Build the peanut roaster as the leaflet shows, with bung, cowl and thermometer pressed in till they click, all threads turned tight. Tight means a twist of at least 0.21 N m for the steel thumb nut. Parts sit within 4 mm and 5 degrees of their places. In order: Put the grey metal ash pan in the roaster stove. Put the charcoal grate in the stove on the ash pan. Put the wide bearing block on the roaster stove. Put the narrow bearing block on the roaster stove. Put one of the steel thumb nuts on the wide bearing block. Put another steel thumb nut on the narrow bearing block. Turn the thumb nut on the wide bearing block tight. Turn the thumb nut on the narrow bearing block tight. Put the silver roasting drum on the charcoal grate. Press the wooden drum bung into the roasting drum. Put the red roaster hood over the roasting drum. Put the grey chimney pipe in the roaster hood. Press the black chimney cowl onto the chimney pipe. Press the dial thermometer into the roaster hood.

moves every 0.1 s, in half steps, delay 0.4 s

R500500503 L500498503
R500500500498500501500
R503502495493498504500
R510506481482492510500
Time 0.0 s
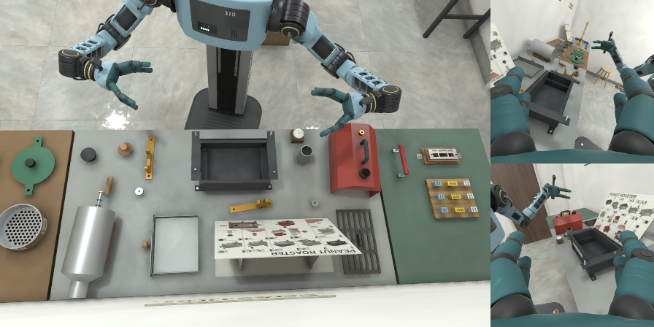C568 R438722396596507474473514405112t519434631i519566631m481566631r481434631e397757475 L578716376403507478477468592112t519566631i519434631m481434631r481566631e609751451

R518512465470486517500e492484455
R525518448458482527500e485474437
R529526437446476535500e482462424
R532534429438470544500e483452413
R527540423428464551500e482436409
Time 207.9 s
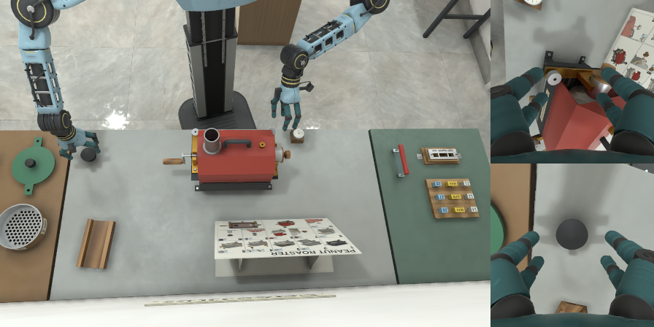C568 R378780365500600500595500530079t518453631i519547631m481547631r481453631e383669417 L558752387501586449530451418069t519542631i519458631m481458631r481542631e615686463

hold
hold
hold
R501498504
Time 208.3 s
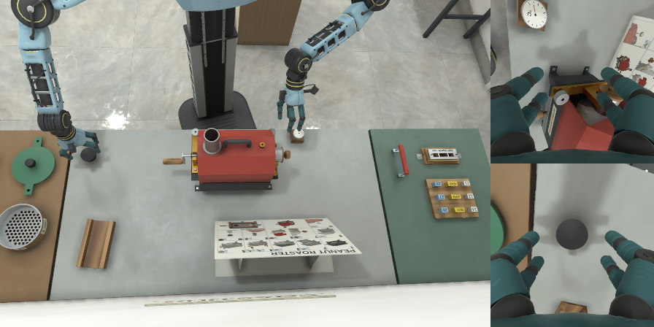C568 R378780365500600500595500530079t518453631i519547631m481547631r481453631e383669416 L562756388503586449528450418069t519542631i519458631m481458631r481542631e615686465

R501502504t500505500i500494500m500496500r500505500
R500514503
R501530502t500505500m500496500r500505500
R501542502t500505500i500494500m500496500r500505500
R503548503t500505500i500494500m500496500r500505500
R500542503t500505500m500496500r500505500
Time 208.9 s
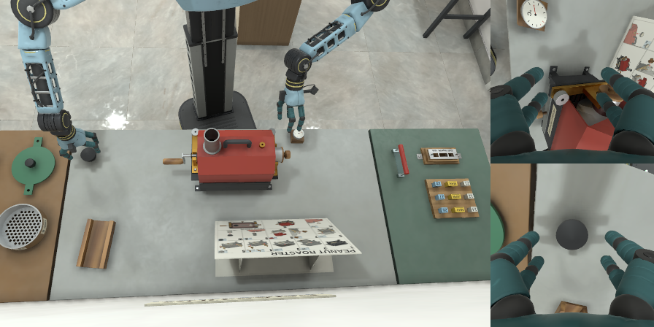C568 R378781365500600500595500530075t518455631i519545631m481546631r481454631e383669416 L562756388503586449528450418069t519542631i519458631m481458631r481542631e615686464

R500530503t500505500i500495500m500496500r500505500
R501516502t500505500i500495500m500495500r500505500
Rt500505500i500495500r500505500
Rt500505500i500495500m500495500r500505500
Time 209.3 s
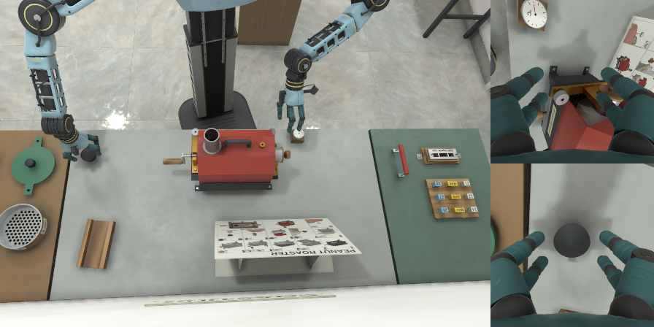C568 R378789365500600500595500530062t518461631i519539631m481542631r481460631e386676414 L562756388503586449528451418069t519542631i519458631m481458631r481542631e615686464

Rt500505500i500495500m500495500r500505500
Rt500505500i500495500m500495500r500505500
Rt500505500i500495500m500495500r500505500
Rt500505500i500495500m500495500r500505500
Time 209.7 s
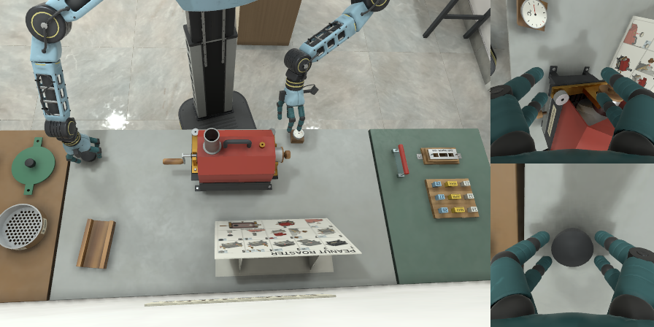C568 R378792365500600500595500530051t518467631i519534631m481537631r481465631e387678414 L562756388503586449528450418069t519542631i519458631m481458631r481542631e615686464

Rt500501500i500500501m500494500r500505500
Rt500499500m500494500r500505500
Rm500494500r500501500
Rt500509498i500488497m500489497r500511497
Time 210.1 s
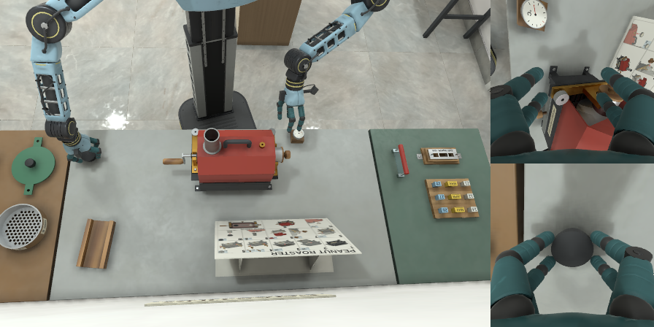C568 R378792365500600500595500530041t518472631i519529631m481532631r481470631e387678414 L562756388503586449528451418069t519542631i519458631m481458631r481542631e615686464

R500496503t500519494i500472490m500474490r500526490
R500488503t500523492i500468487m500469487r500532487
R501476504t500521493
R503468503
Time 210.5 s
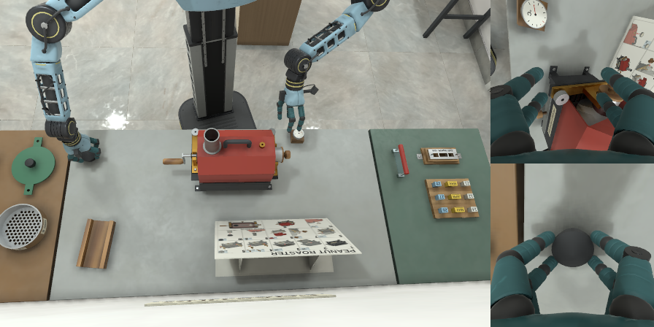C568 R378792365500600500595500530042t519471631i519530632m481528632r481472632e387678414 L562756388503586449528451418069t519542631i519458631m481458631r481542631e615686464

R501464502
R501468502
R501474502
hold
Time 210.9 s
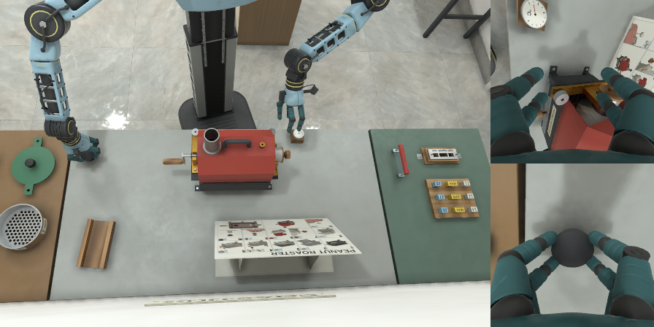C568 R378789365500600500595500530036t519475630i519527631m481526631r481475630e386675415 L562756388503586449528451418069t519542631i519458631m481458631r481542631e615686464

hold
hold
hold
hold
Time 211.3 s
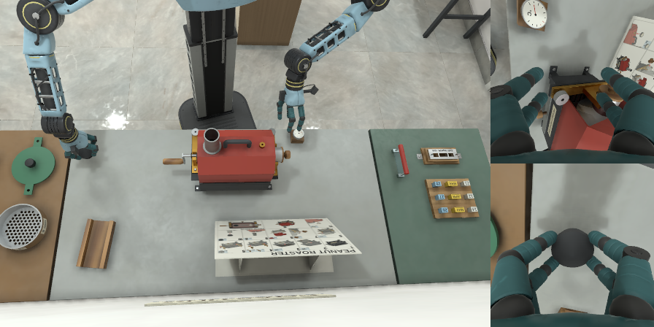C568 R378784365500600500595500530036t519475630i519527631m481526631r481475630e384672416 L562756388503586449528451418069t519542631i519458631m481458631r481542631e615686464

R512494498
R528488493
R556478483
R582466474
R607454463
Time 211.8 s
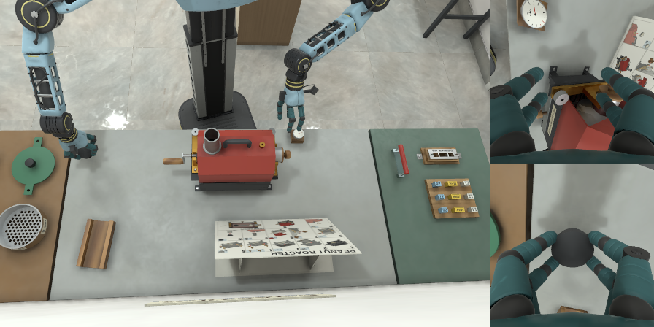C568 R378784365500600500595500530036t519475630i519527631m481526631r481475630e384672416 L562756388503586449528450418069t519542631i519458631m481458631r481542631e615686464

R621444458
R629438456t499522492i500466485m500466485r500533485
R631432457t499525490i500462482m500463481r500537482
R630428460t499527488i501459479m500459478r500540479e520504468 L501498504
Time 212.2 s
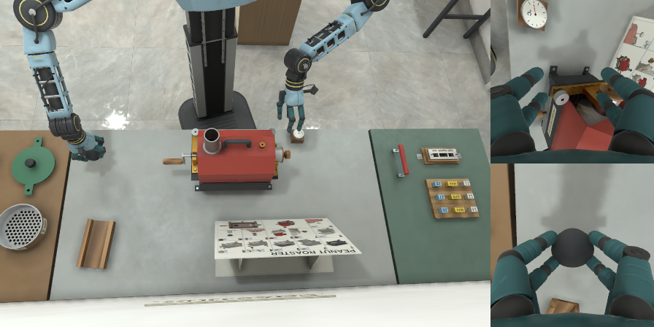C568 R391779361500600500595500530036t519475630i519527631m481526631r481475630e384670415 L562756388503586449528450418069t519542631i519458631m481458631r481542631e615686464

R629422461t499527489
R624416465
R622412469500498500500m501460479
R619406474500488500500
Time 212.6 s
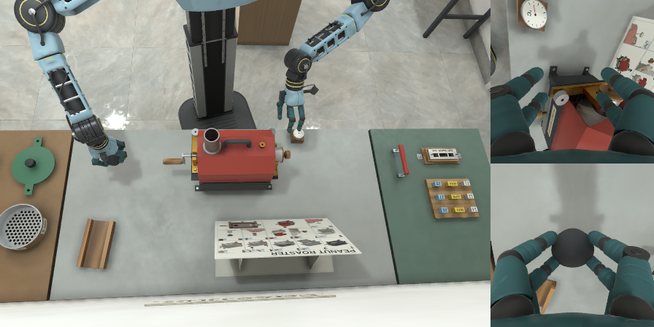C568 R414768353500600500595500530035t519475630i519526631m481526631r481476630e387670411 L562756388503586449528450418069t519542631i519458631m481458631r481542631e615686464

R617402479500472500500
R612396485502448499500
R610392492502426499500
R605388502502406499500
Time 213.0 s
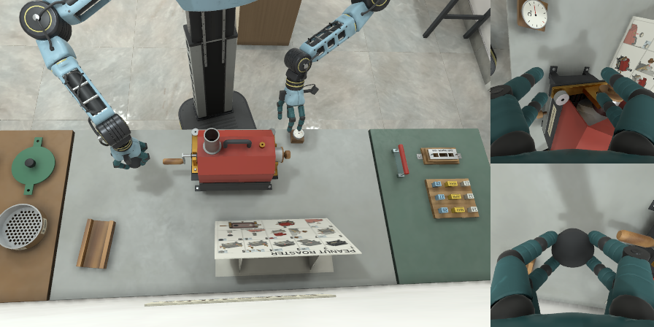C568 R435752346499600500595501532035t519476630i519527631m481526631r481476630e392672404 L562756388503586449528450418069t519542631i519458631m481458631r481542631e615686465

R603386508502394499500
R598384518502386499500e549474452
R598386525502386499500e554474453
R600394534500386500500e558474454
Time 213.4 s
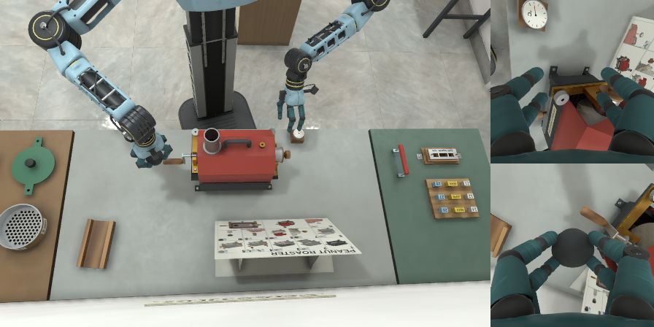C568 R457731344500600500569500572035t519476630i519527631m481526631r481476630e399672396 L562756388503586449528450418069t519542631i519458631m481458631r481542631e615686465

R604410538500390500500
R604438538502398499500
R599464535502408499500
R581492526502428499500
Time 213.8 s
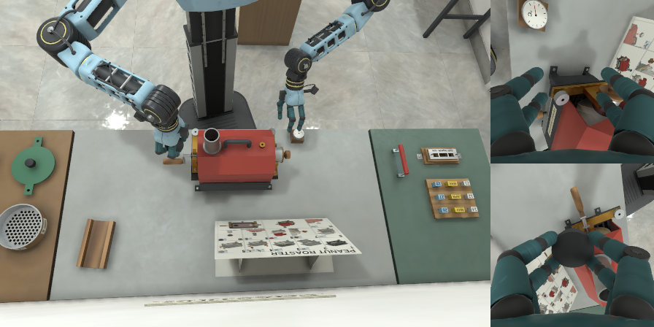C568 R473713348500600500515500599035t519476630i519527631m481526631r481476630e408667388 L562756388503586449528450418069t519542631i519458631m481458631r481542631e615686465

R559510518500448500500
R535518510500472500500
R517516504499486498500
R505510503t499521492i501466485m501467485r501532485
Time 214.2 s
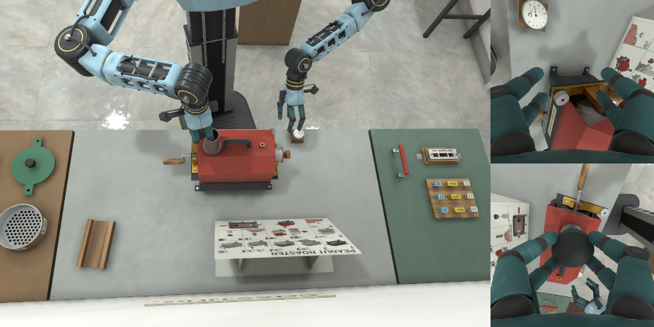C568 R490705354500600501458499591035t519476630i519527631m481526631r481476630e421666382 L562756388503586449528451418069t519542631i519458631m481458631r481542631e615686465

R500504503t499518494i501470488m501471488r501528488
Ri501470488m501470487r501529488
Ri501470488m501470487r501529488
Ri501470488m501469487r501529488
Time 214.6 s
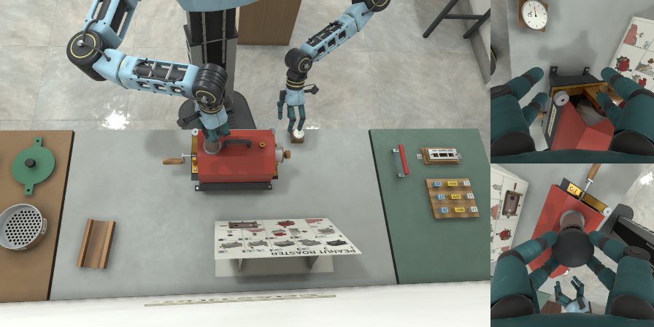C568 R495708355500600500446499584035t519476630i519527631m481526631r481476630e425667381 L562756388503586449528450418069t519542631i519458631m481458631r481542631e615686465

Ri501470488m501469487r501529488
Ri501470488m501469487r501529488
R497498503i501470488m501469487r501529488
R494500502i501470488m501469487r501529488
Ri501470488m501469487r501529488
Ri501470488m501469487r501529488
Ri501470488m501469487r501529488
Ri501470488m501469487r501529488
